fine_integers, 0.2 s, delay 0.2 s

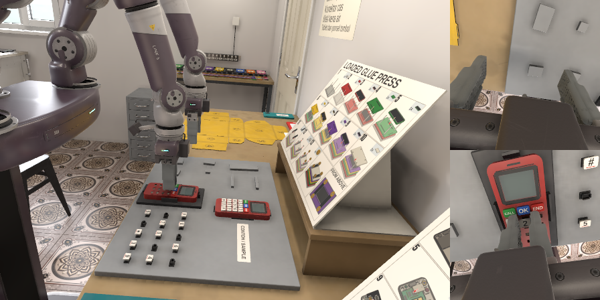R 371 -16 895, 0 0 -100, -1 -100 0, 15. L 403 218 943, 1 0 -100, 0 -100 0, 94. Base. Camera 502 -679 1274, 0 92 -39, 100 3 7
37095,-1559,89520,31369,-192,17,1523,40307,21801,94326,31393,-22,172,9398,0,0,0

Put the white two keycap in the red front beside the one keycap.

37105,-1559,88887,31366,-136,11,3023,40310,21788,94320,31396,-22,180,9400,7,7,0
